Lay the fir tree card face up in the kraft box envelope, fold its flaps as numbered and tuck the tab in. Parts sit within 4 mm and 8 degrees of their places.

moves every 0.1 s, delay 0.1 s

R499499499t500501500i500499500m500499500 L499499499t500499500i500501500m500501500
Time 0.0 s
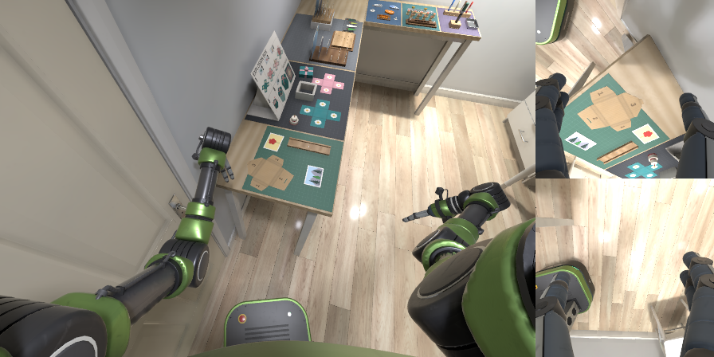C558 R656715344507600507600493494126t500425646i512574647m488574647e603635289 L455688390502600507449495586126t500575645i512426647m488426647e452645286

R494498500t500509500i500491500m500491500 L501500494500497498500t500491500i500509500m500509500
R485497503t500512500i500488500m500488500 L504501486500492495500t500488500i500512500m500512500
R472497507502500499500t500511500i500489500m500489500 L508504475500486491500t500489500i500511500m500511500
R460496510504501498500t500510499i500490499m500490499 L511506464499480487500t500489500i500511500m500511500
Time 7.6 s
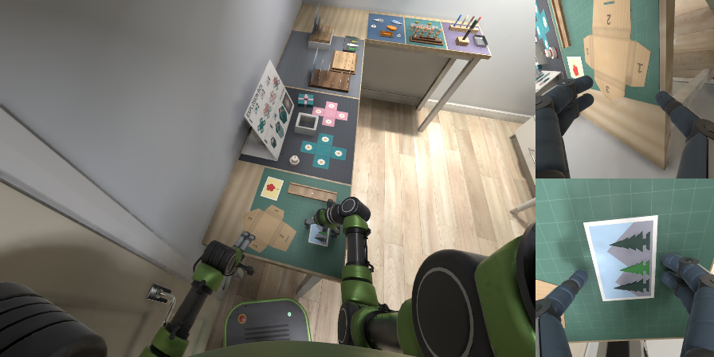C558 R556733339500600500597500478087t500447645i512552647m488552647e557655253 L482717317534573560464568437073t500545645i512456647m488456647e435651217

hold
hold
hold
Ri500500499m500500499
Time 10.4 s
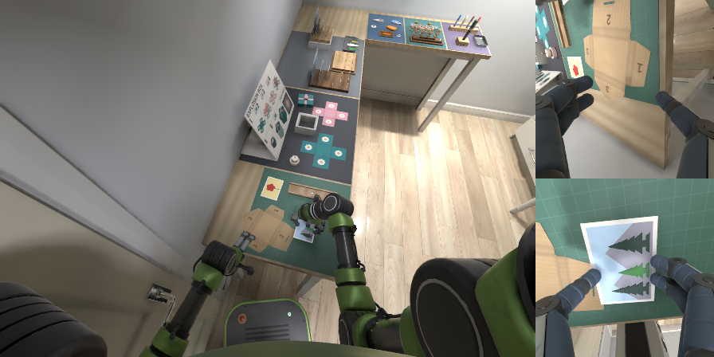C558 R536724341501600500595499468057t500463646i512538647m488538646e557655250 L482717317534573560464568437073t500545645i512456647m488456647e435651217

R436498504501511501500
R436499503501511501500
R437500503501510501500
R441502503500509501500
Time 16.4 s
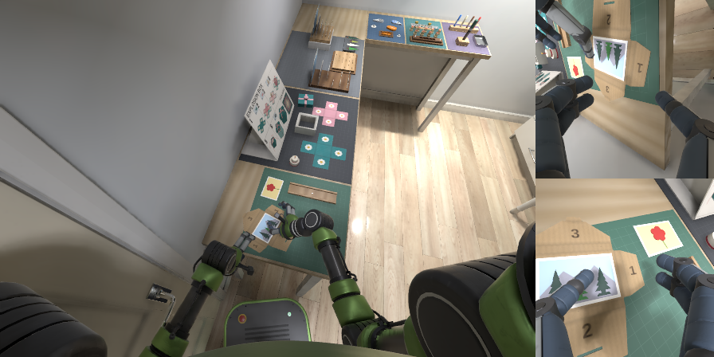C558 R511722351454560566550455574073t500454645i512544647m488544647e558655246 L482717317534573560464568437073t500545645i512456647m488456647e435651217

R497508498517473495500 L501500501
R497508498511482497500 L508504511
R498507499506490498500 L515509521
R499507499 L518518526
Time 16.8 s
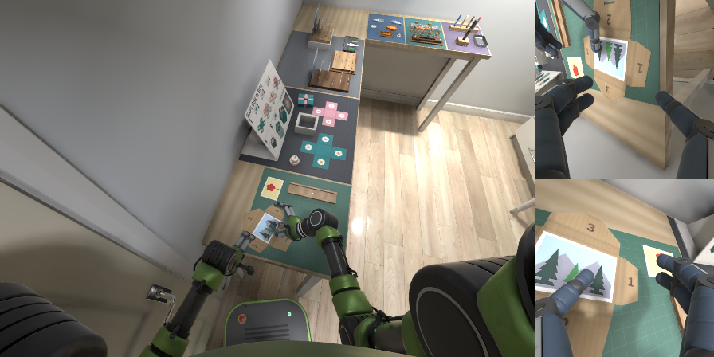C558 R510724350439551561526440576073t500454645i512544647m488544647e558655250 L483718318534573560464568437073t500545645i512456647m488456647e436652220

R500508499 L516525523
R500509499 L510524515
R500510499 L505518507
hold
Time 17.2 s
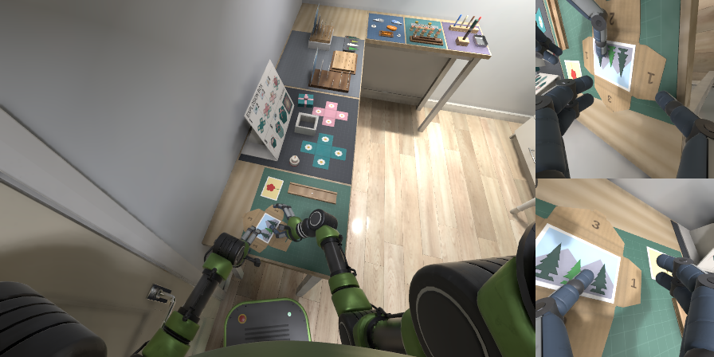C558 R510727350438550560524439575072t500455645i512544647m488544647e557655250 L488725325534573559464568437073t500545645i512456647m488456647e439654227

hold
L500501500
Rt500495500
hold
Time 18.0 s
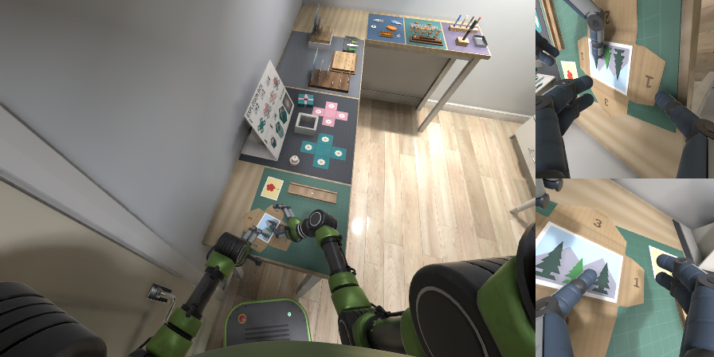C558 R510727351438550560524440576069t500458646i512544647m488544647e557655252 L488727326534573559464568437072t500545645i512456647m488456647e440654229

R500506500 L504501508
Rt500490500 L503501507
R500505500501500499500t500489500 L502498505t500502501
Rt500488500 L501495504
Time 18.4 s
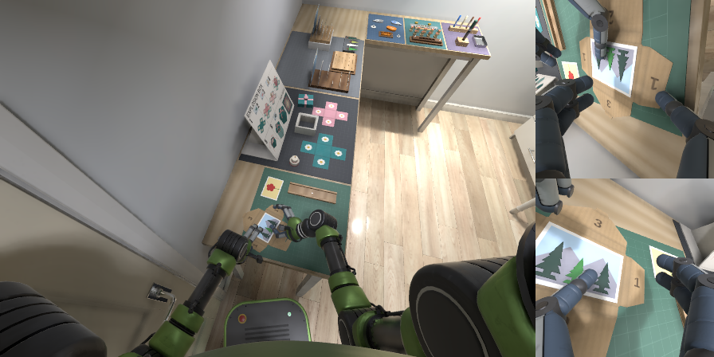C558 R510728351437550560525440576068t500459645i512544647m488544647e557655252 L489727328534573559464568436073t500546645i512456647m488456647e440654231

Rt500487500 L502492504
Rt500486500 L502489504t500499500
Rt500485499 L503487506
L504487508t500496500
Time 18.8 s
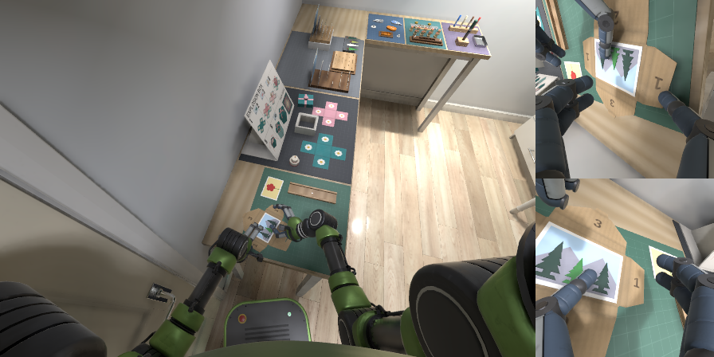C558 R510727351437550560524440576069t500458645i512544647m488544647e557655252 L489724329534573559464568436077t500549646i512456647m488456647e441654231

Rt500484499 L506488510t500495500
R500506499 L507489513t500494500
Rt500484499 L509492516t500493500
L510495517t500492500
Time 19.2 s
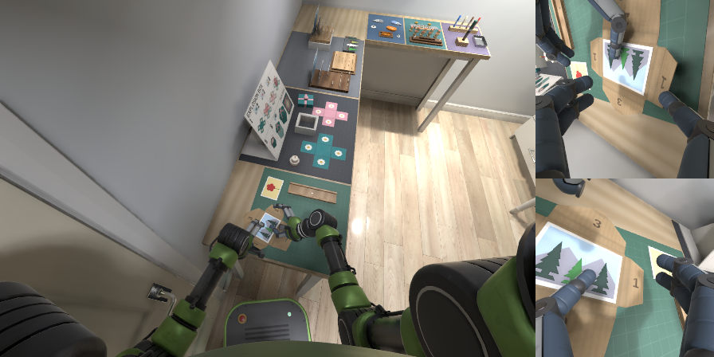C558 R510727351437550560525439576070t500457645i512544647m488544647e557655252 L491720332533574559464568436074t500547645i512456647m488456647e442655234

Rt500483499 L510500517
L509504515
Rt500483499 L507507513
Rt500483499 L506508512t500502500
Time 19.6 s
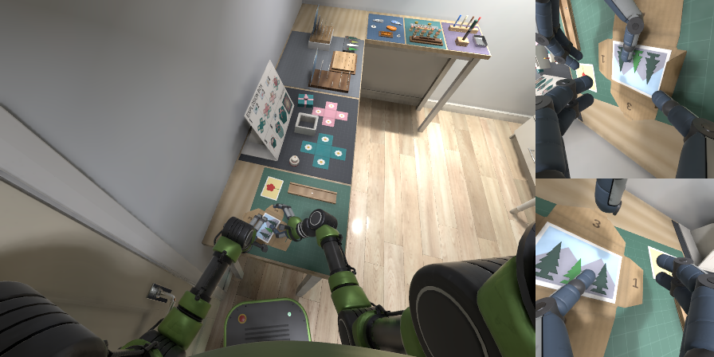C558 R510727351437550560525440576071t500456645i512544647m488544647e557655252 L494720336534573559464568436068t500541645i512456647m488456647e444655238

Rt500482499 L505510510t500503500
L505510509t500503500
L504510506t500503500
Rt500481499 L502507503
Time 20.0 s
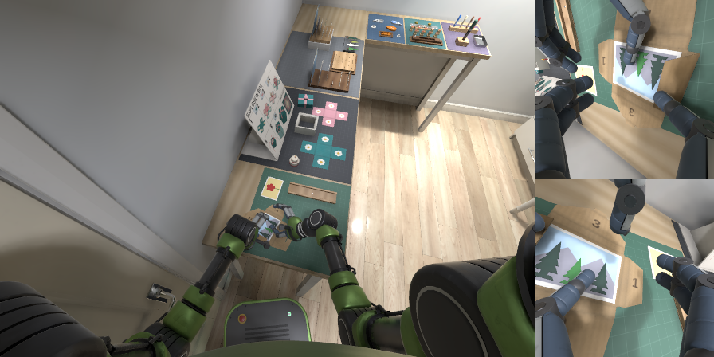C558 R510727351437550560525440576071t500456645i512544647m488544647e557655252 L495724339534573560464568437071t500544645i512456647m488456647e445655241

L498500497t500503501
L494494490
Rt500481499 L489496482
L487502478t500501500
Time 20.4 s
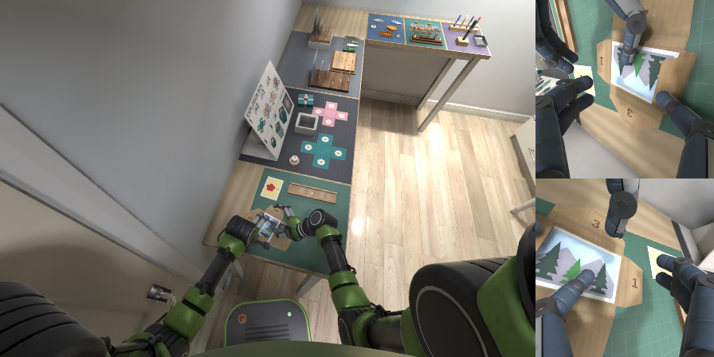C558 R510727351437550560525440576072t500455645i512544647m488544647e557655252 L494723337534573560464568437074t500546646i512456647m488456647e444655239

L490509483
L495513492t500499499
L501510502
Rt500481498 L504507507
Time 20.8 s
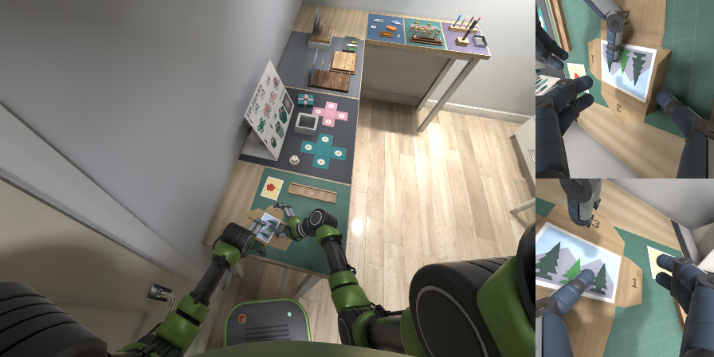C558 R510727351437550560525439576072t500455646i512544647m488544647e557655252 L492726333534573560464568437073t500546645i512456647m488456647e443655236

L504502508
L503501506
L502499504
L501498503
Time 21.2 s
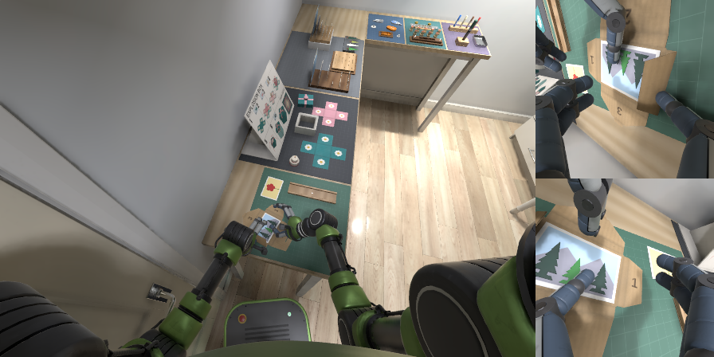C558 R510727351437550560525439576072t500455646i512544647m488544647e557655252 L493726335534573559464568436073t500546645i512456647m488456647e444655238

Rt500480498 L501496503t500500501
L501495503t500499501
L502494504t500498501
L502495504t500496500
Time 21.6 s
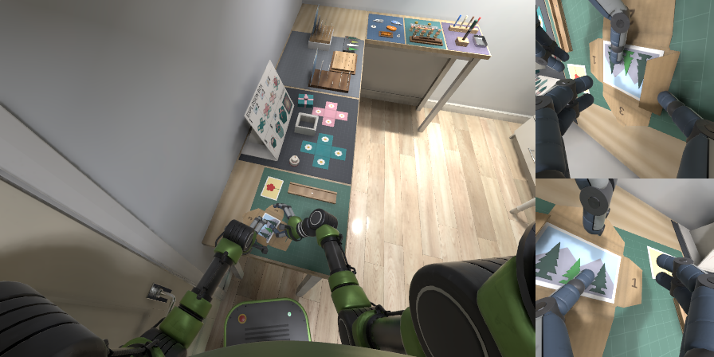C558 R510727351437550560525439576072t500455646i512544647m488544647e557655252 L493725336534573559464568436076t500549646i512456647m488456647e444655238

L502495504t500495500
L502496505t500494500
L503498506
L504500507t500494500
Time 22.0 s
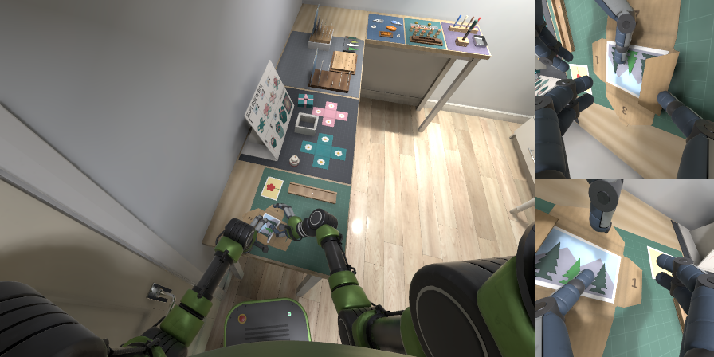C558 R510727351437550560525439576072t500455646i512544647m488544647e557655252 L494724337534573559464568436074t500546646i512456647m488456647e444655239

L504502507
Rt500480497 L504503507
L503503505
Rt500480497 L502502504
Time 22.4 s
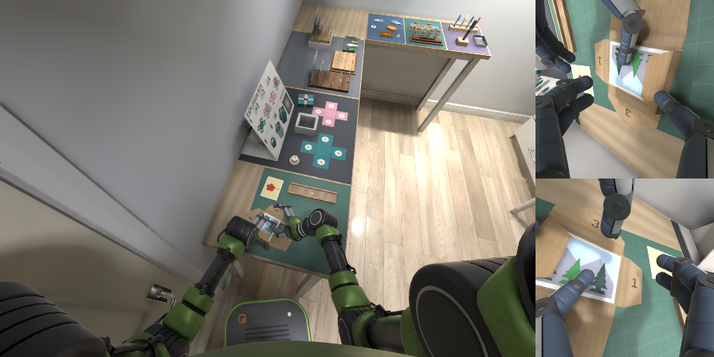C558 R510727351437549560525439576072t500455645i512544647m488544647e557655252 L495725338534573559464568436071t500544646i512456647m488456647e445655241

Rt500480498 L501498502t500499500
L501494502
L503495506t500501500
L505499509
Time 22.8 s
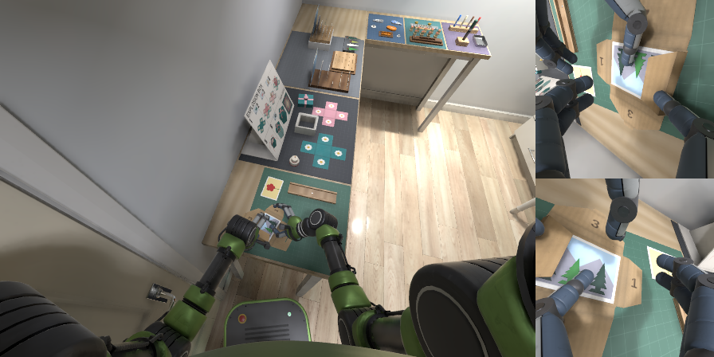C558 R510727351437549560525439576073t500454645i512544647m488544647e557655252 L495724339534573560464568437070t500543646i512456647m488456647e445655241

L503502507t500502500
L500502501t500502500
L497498494
R500507497 L495493491
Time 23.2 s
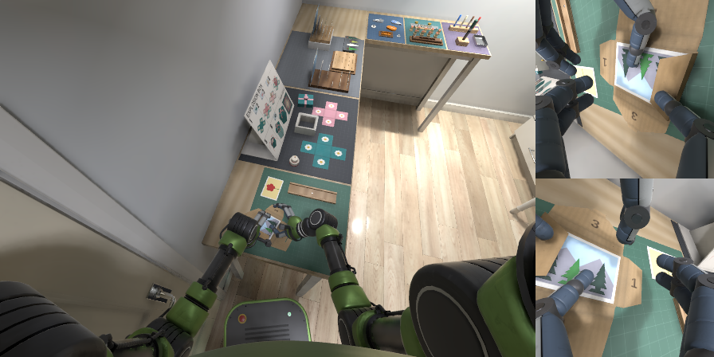C558 R510727351437549560525440576073t500454645i512544647m488544647e557655252 L496724340534573560464568437072t500545646i512456647m488456647e446655242

R501501500 L494492492
R502495505501499498500t500480499 L494492495
R504489510503493496500 L494494496
R505485513506486494500t500485498 L494494497
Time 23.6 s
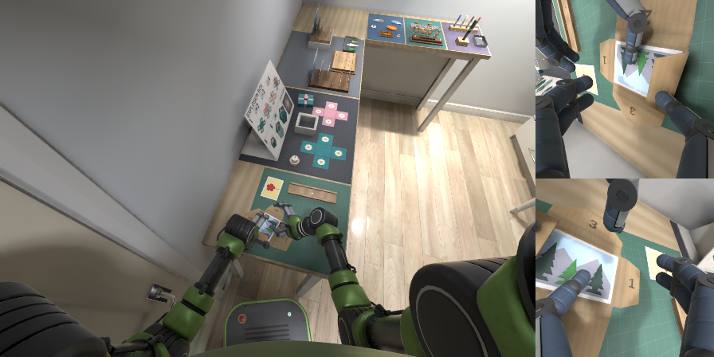C558 R510725353437550559523439576082t500445646i512544647m488544647e557655253 L494721338534573560464568437072t500545646i512456647m488456647e445655239

R504483517510476491500t500491499 L493494497
R501482520514467489500t500499499 L493492497501502501500
R498484522516460487500t500512501 L494490499503507501500
R494488523517456486500t500516501 L495489500505514502500
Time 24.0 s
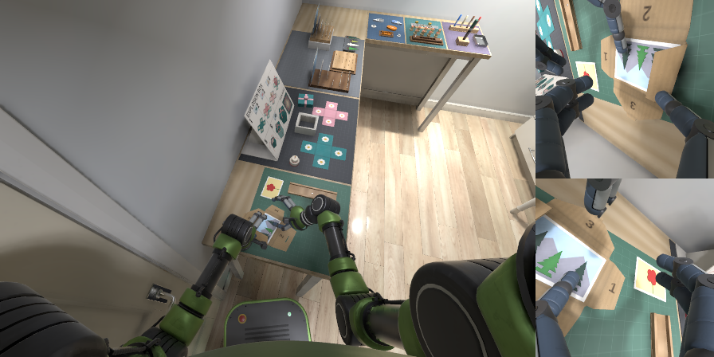C558 R511720358426550545494429570087t500440645i512544647m488544647e556655262 L492719337535573559462569438072t500545646i512456647m488456647e444655237

R492492522517454485500t500514501 L497490501508522503500
R491495521518454485500 L499490501511529504500
R492497519518453485500 L501492501513535505500
R492499517518453485500 L503492500515540505500
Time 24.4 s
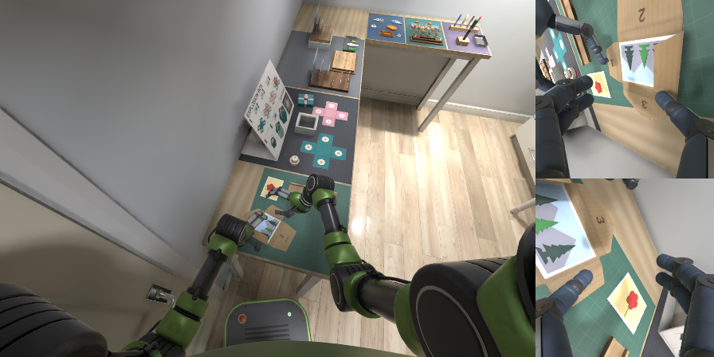C558 R508719364419556516454422542073t500454646i512544647m488544647e554652279 L492716338548569555445572457073t500545646i512456647m488456647e444655235

R493502516517454485500 L503494500516542505500
R494505514516457486500 L504496499517544506500
R496510509514462488500 L504500498517544506500
R496514504512469490500 L504504497517544506500
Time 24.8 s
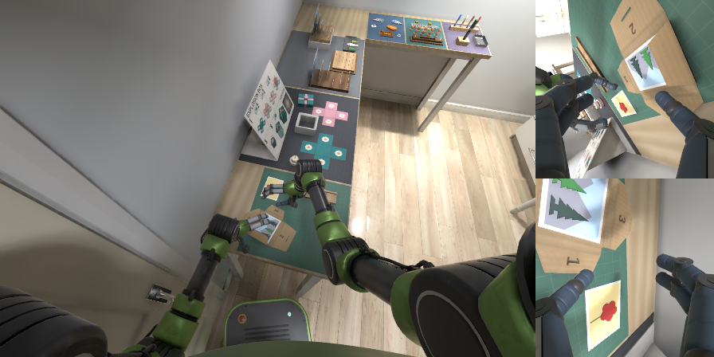C558 R506720368427567490432426501073t500454646i512544647m488544647e550648291 L494714338566564540431572499073t500545646i512456647m488456647e444655234

R497515499509478493500 L505507496517545506500
R498514496506486495500 L504510495517545506500
R499511496 L503512494517545506500
R499509497 L501514494517544506500
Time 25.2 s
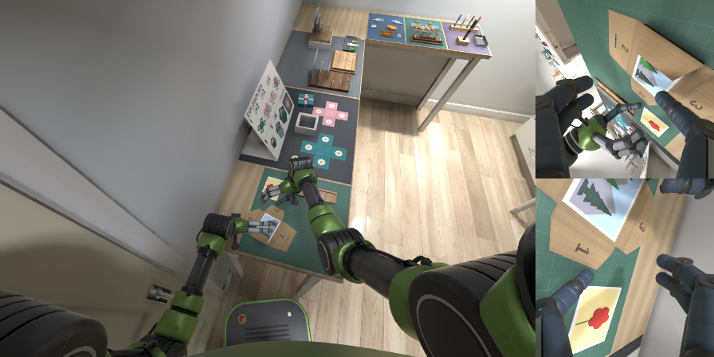C558 R506725367434573481430431481073t500454646i512544647m488544647e548646294 L496717336576563516438564544073t500545646i512456647m488456647e446655236

L499516494517543506500
R500503499 L496516495517542506500
L494516495515539505500
L493515495514535505500
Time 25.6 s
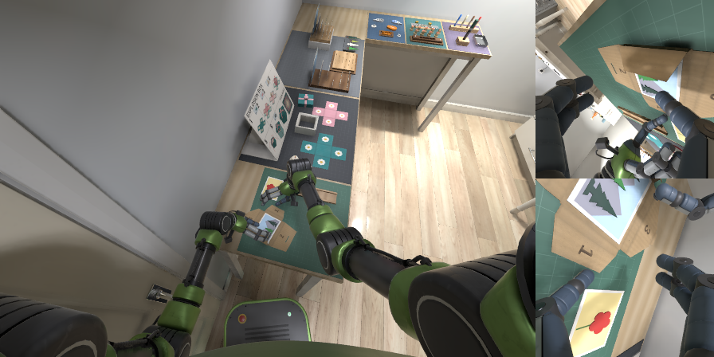C558 R505726367435573481430432480072t500455646i512544647m488544647e548646294 L495722334574567493462551577073t500545646i512456647m488456647e447655241

L492514497511529504500
L493512497509524503500
L495508498506516502500
hold
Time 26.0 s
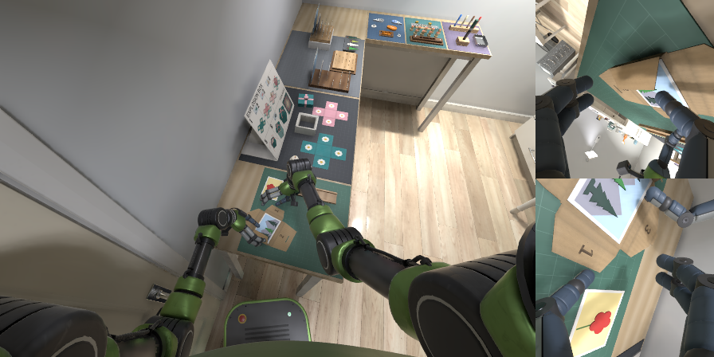C558 R506726367435573481429432480072t500455646i512544647m488544647e548646294 L493726333568571480484541590073t500545646i512456647m488456647e447655246

hold
hold
Rt500498500
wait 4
L501499499
hold
hold
Rt500497500
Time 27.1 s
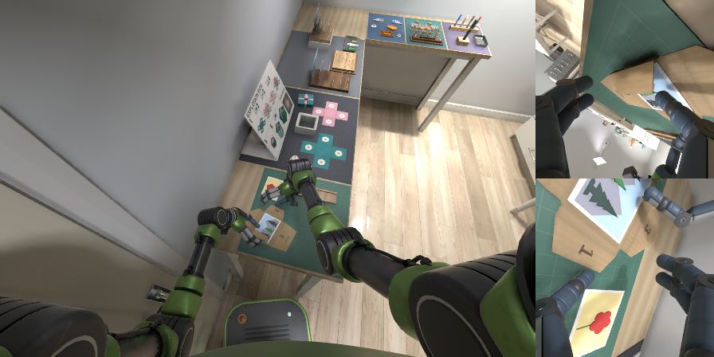C558 R506726367435573481429432480072t500455645i512544647m488544647e548646294 L493727333567571479487540591073t500545646i512456647m488456647e448655246

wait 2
L499501499501501500500
L499503499501502501500
L499505499
L500507499
L500508497
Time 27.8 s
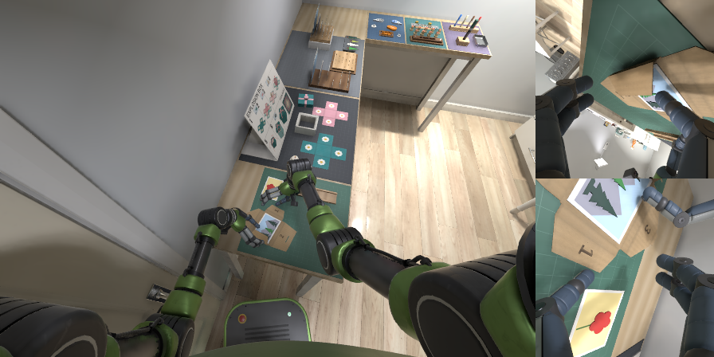C558 R506726367435573481429432480072t500455645i512544647m488544647e548646294 L492728333566572478488539591073t500545646i512456647m488456647e448655247

Rt500497500 L500509496
L500507495
hold
Rt500497500 L500506495t500502500
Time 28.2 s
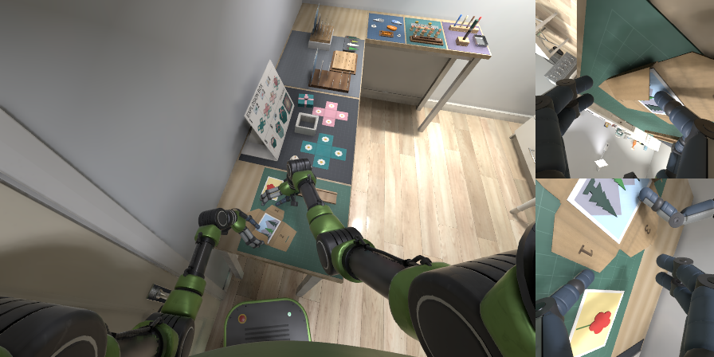C558 R506727368435573481429432480072t500455645i512544647m488544647e548646294 L492729333566572479488538592071t500544645i512456647m488456647e448655246

L500506495498500500500
Lt500503500
hold
R500500499 Lt500504501
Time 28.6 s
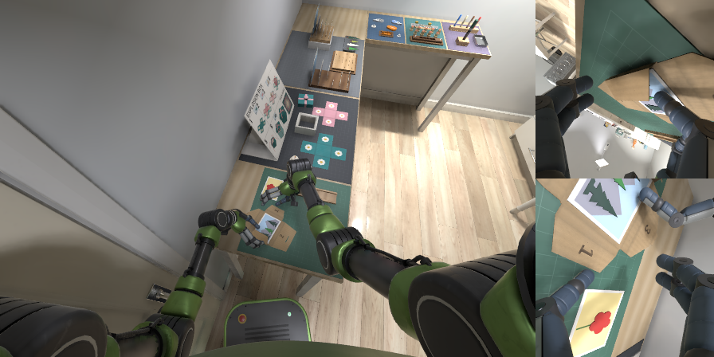C558 R505726368435573481429432480072t500455645i512544647m488544647e548646295 L492729333566572480488537592071t500544645i512456647m488456647e447655246

R498500497
R497501495t500496500
R496501493 Lt500505501
R496500493t500497500
R497498494 Lt500506501
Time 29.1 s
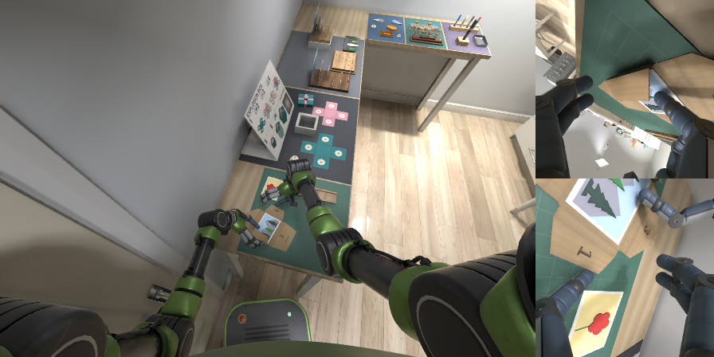C558 R505726367435573482429432480073t500454645i512544647m488544647e548647293 L492729333566572480488537592071t500544645i512456647m488456647e447655246

R498495496
R499492496
R498489496 Lt500507500
R497487494t500501500
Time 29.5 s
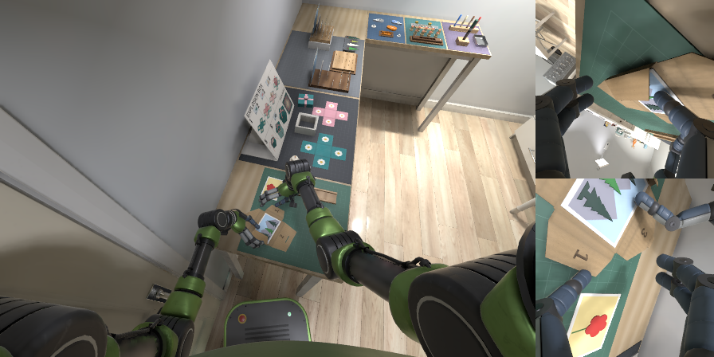C558 R504725366435573482429432480076t500451645i512544647m488544647e548647292 L492729333566572480488537592071t500543646i512456647m488456647e447655246

R496487492t500502500 Lt500508500
R495488489t500503500
R493490487t500504500 Lt500508500
R492493485t500504500
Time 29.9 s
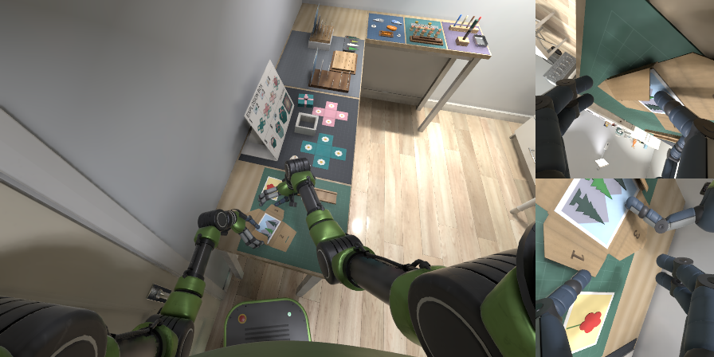C558 R503721364435574482429432480075t500452645i512544647m488544647e548649288 L492729333566572480488537592071t500544646i512456647m488456647e447655246

R491496484t500504501 Lt500509500
R491500484
R491503485
R492505487
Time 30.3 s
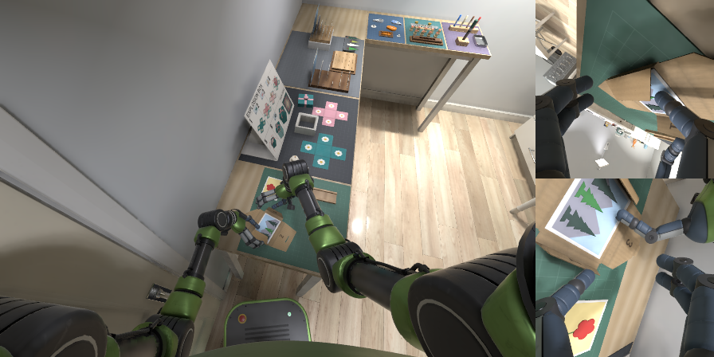C558 R501720360435574482429432480071t500456646i512544647m488544647e548650285 L492729333566572480488537592072t500545645i512456647m488456647e447655246

R493507488
R494509490t500499500 Lt500509500
R495510491
R496510493t500499499
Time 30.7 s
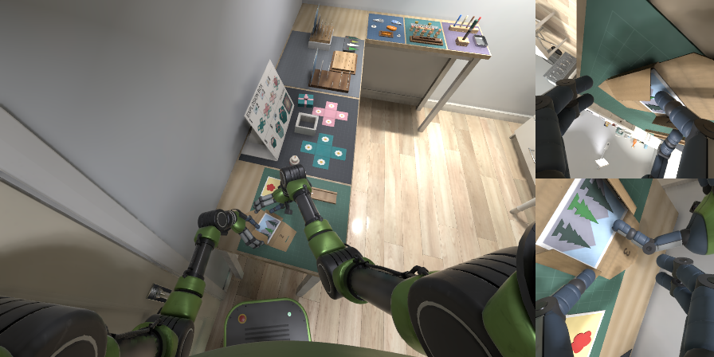C558 R499722356435573481429432480071t500456646i512544647m488544647e548651283 L492729333566572480488537592072t500545645i512456647m488456647e447655246

hold
R502500503t500499499
R506494510 Lt500510500
R511495518t500499500
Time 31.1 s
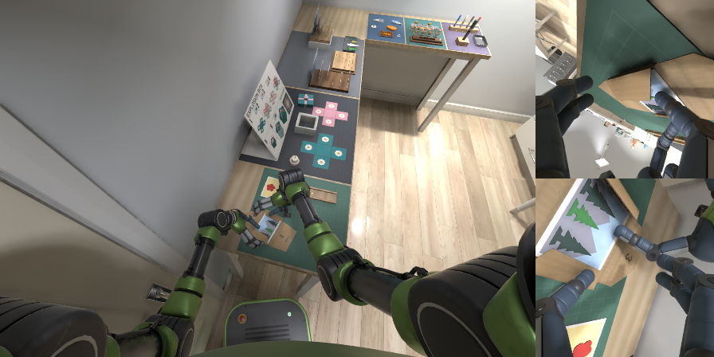C558 R499723356434573481430432480072t500455645i512544647m488544647e548651283 L492729333566572480488537592072t500545645i512456647m488456647e447655246

R513502521
R510509516
R504512507
R499510498
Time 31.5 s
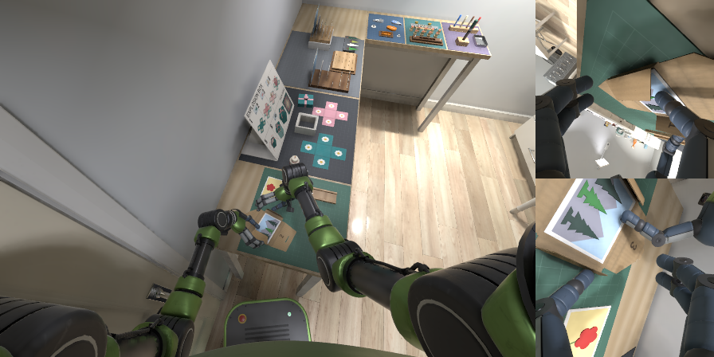C558 R502725361434573481430432480072t500455645i512544647m488544647e548649288 L492729333566572480488537592072t500545645i512456647m488456647e447655246

R496506493
R496503492 Lt500511500
R497501494
R498499496
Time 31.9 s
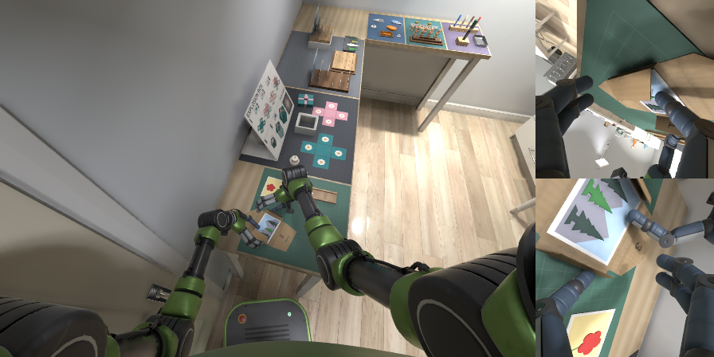C558 R501726360434573482430432480073t500454645i512544647m488544647e548649287 L492729333566572480488537592072t500545646i512456647m488456647e447655246

R498497496t500501501
R498496495t500502501
R498495495
R498495494t500504500
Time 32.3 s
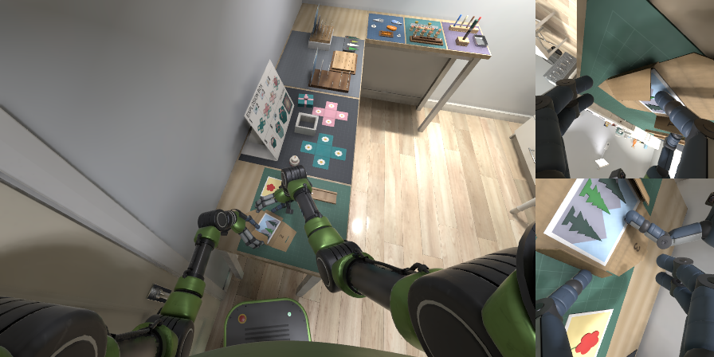C558 R500725359435573482429432479076t500451646i512544647m488544647e548650286 L492729333566572480488537592072t500545646i512456647m488456647e447655246

R498495494t500505500
R498496493t500506500
R497498493t500506500 Lt500512499
R496500493
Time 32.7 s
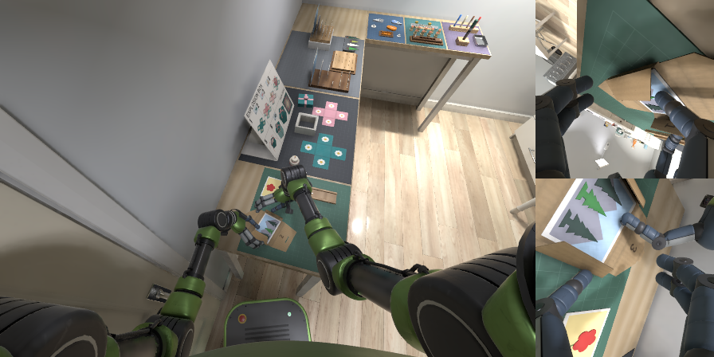C558 R500724358435574482429432479073t500454645i512544647m488544647e548650284 L492729333566572480488537592072t500545646i512456647m488456647e447655246

R496501494 L500506497
R496502494 Lt500511500
R496503495
R497503495t500500501
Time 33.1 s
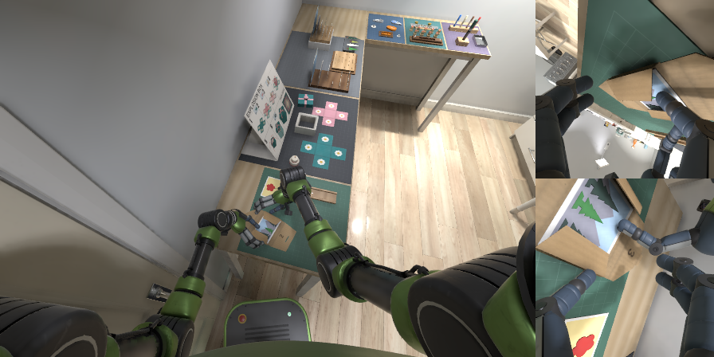C558 R499724357435573481429432480070t500457645i512544647m488544647e548651284 L492729333566572480488537592073t500546645i512456647m488456647e447655247

R498502496t500499500
R499498497t500499500
R499494497t500499500
R497495494t500499500
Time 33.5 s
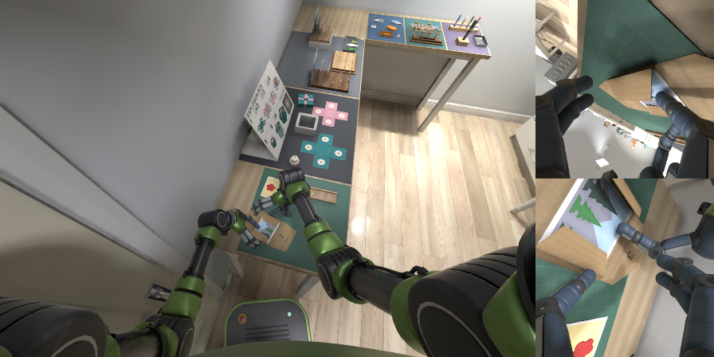C558 R498724356435573481429432480070t500457646i512544647m488544647e548651283 L492729333566572480488537592073t500545645i512456647m488456647e447655246

R495498491t500498500
R496501493
R499502499
R503497505
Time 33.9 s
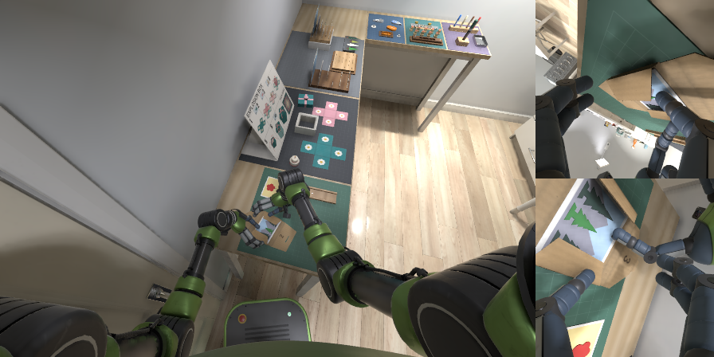C558 R497724354435573481429432480072t500455646i512544647m488544647e548651281 L492729333566572480488537592073t500546645i512456647m488456647e447655247

R506493509t500499500
R511493512500501500500
R518496512500502500500
R530499508500507500500
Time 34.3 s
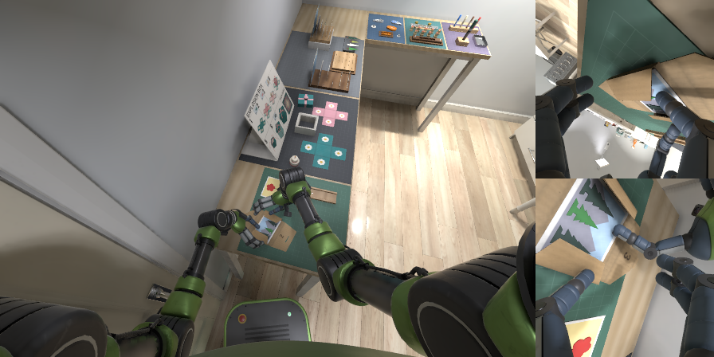C558 R499722356434573482429432480072t500455646i512544647m488544647e549651283 L492729333566572480488537592073t500545645i512456647m488456647e447655246

R540500502500512500500
R547499492500517500500
R549498484500521500500
R547498474500524500500
